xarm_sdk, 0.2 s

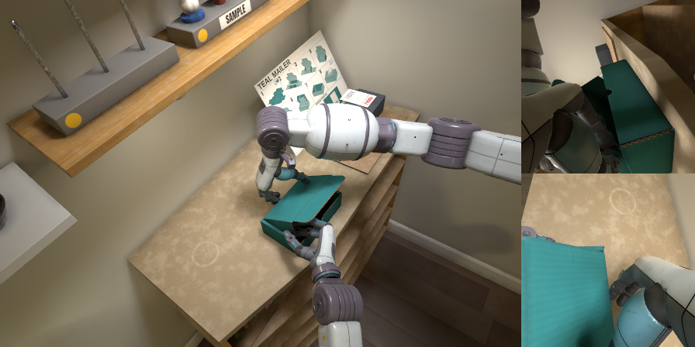R 825 -6 955, -26 -48 -84, 50 67 -54, 87, tips 21 5 153, 28 113 154, 5 111 154. L 727 91 954, 97 5 -24, -7 99 -11, 0, tips 21 -36 153, 29 -54 152, 6 -58 153. Base. Camera 381 412 1722, 54 -39 -74, -70 -70 -14
right.set_servo_cartesian([825.4, -5.5, 954.6, -147.0, 4.1, 145.9])
right.set_gripper_position(620)
right.move_thumb(21.3, 4.7, 153.4)
right.move_index(28.3, 112.5, 154.3)
right.move_middle(5.4, 111.4, 154.3)
left.set_servo_cartesian([726.7, 91.3, 953.8, -155.9, 74.5, -152.4])
left.set_gripper_position(0)
left.move_thumb(21.2, -36.0, 152.8)
left.move_index(28.9, -54.2, 151.9)
left.move_middle(6.5, -57.7, 152.8)
base.move(0.0, 0.0, 0.0)

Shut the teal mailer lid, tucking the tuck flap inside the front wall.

right.set_servo_cartesian([823.8, -5.8, 953.4, -146.9, 3.8, 146.4])
right.set_gripper_position(642)
right.move_thumb(21.4, 2.5, 153.3)
right.move_index(30.2, 112.8, 154.5)
right.move_middle(5.9, 113.1, 154.7)
left.set_servo_cartesian([727.6, 93.2, 953.8, -155.6, 74.5, -152.1])
left.set_gripper_position(3)
left.move_thumb(21.7, -36.5, 152.8)
